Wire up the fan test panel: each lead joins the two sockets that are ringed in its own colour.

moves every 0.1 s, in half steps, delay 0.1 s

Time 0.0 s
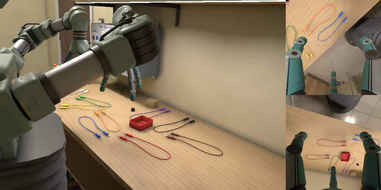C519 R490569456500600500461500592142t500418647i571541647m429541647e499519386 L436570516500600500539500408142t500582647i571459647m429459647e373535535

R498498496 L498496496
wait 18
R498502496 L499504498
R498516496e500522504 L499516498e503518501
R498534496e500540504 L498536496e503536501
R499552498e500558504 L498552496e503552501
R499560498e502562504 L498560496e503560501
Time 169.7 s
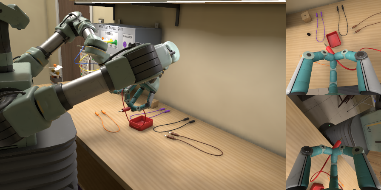C519 R495583450449577463420472553000t500490633i505502631m493506634e502533405 L486585509548580537578480441001t500511632i505498629m492495632e423518545

hold
hold
R496498497 L499498498
hold
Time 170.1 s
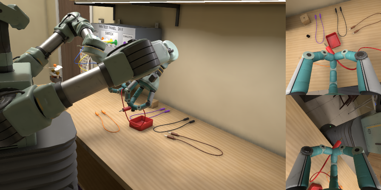C519 R496583450450577461418472551000t500490633i505502631m493506634e501532407 L486585509549579536577480439001t500511632i505498629m492495632e422519546

hold
L499498498
L501498497
hold
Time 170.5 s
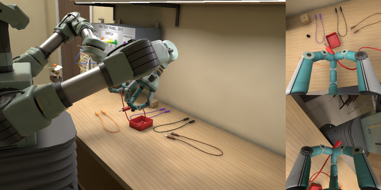C519 R495583450450578461418472551000t500490633i505502631m493506634e501532407 L486585509549579536577480439001t500511632i505498629m492495632e422519546

hold
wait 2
R497494508500484500500 L495490509500514491500
R498490519500468500500 L493482521499530485500
R498488528498456501500 L489476532498540479500
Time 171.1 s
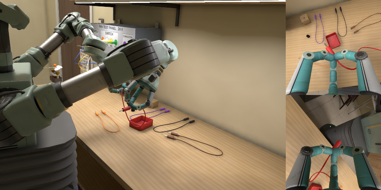C519 R496583450450577461418472549000t500490633i505502631m493506634e500532407 L487585509550579535576479438001t500511632i505498629m492495632e421519546

R495486531497452499500 L488474539497544477500
R497488530497452499500 L490474538499544476500
R500488527497452499500 L494474537499544476500
R501490524497452499500 L494474534500542478500
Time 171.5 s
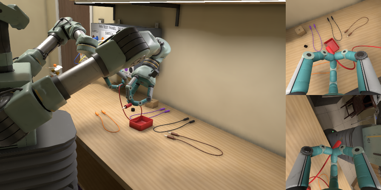C519 R496581455462577448407473526000t500490633i505502631m493506634e492526420 L486581515567572520555470422001t500511632i505498629m492495632e407526560

R500490522499452498500 L493474535500542478500
R500490522499452498500 L492470538499542476500
R498488523499452498500 L494470541497544477500
R499488525497452499500 L493470544497544477500
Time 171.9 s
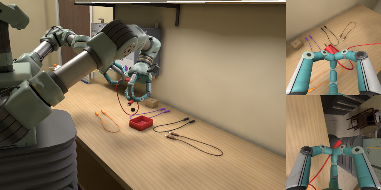C519 R497580460479576439404473500000t500490633i505502631m493506634e484522430 L485576521578562501530464412001t500511632i505498629m492495632e390538570

R499488525499452498500 L494468546498544479500
R501490524499452498500 L493464548500542478500
R500490522499452498500 L494460552500540478500
R500490522499452498500 L495462549499534480500
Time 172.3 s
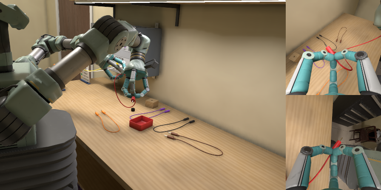C519 R498578465497576435407474473000t500490633i505502631m493506634e477520437 L484571528583552480502461408001t500511632i505498629m492495632e375550575

R500488522499454498500 L494464543498526483500
R498488523499454498500 L495476527499516489500
R498488523499454498500
R500488522499452498500
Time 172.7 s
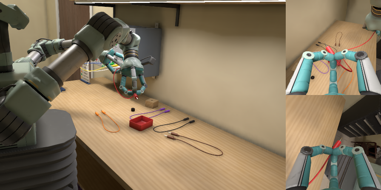C519 R498577469516575436418474449000t500490633i505502631m493506634e473517439 L484566536583543465483460410001t500511632i505498629m492495632e369556576

R500488522499452498500
R500488522499452498500
R500488522499452498500
R501488524501452497500
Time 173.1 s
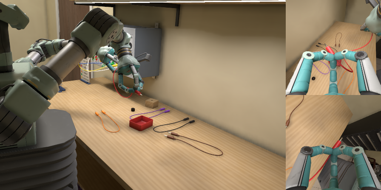C519 R499575474534574442435474429000t500490633i505502631m493506634e470515439 L484565537583542464482461410001t500511632i505498629m492495632e369556576

R501488524501452497500
R501488524502454499500e505494488
R501488524501454497500e507496488
R502488526501454497500
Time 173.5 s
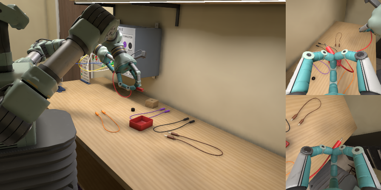C519 R500573479550574454457475413000t500490633i505502631m493506634e469512437 L484565537583543464482461410001t500511632i505498629m492495632e369556576

R502486526501452497500
R503484528502452499500
R503486528502452499500
R503486530501452497500
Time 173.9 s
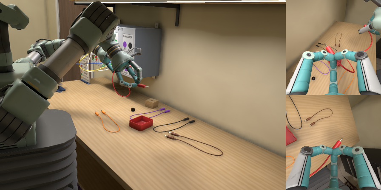C519 R501571484561573470482475405000t500490633i505502631m493506634e470511433 L484565537583543464482461410001t500511632i505498629m492495632e369556576

R504486531501452497500
R503484534501452497500
R504482536502452499500
R506482539502452499500
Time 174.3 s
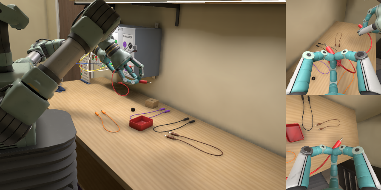C519 R502569490568572488509476403000t500490633i505502631m493506634e472509429 L484565537583543464482461410001t500511632i505498629m492495632e369556576

R507480541502454499500
R507480541502460499500
R505482538502468499500
R503486525502480499500
